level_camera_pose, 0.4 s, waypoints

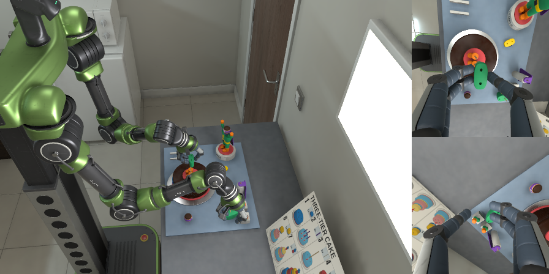R 93 1195 720, 0 100 1, -89 0 45, 32, tips 0 -25 146, 12 24 147, -12 24 147. L -67 1151 979, 9 97 20, 99 -11 6, 20, tips 0 19 146, 12 -19 146, -12 -18 147. Base. Camera 1370, 0 72 69, 100 0 0
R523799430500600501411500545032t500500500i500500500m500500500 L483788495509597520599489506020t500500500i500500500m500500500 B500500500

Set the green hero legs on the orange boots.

Rm500499500 L482789498510597521599489506006t500497499i500502499m500503499
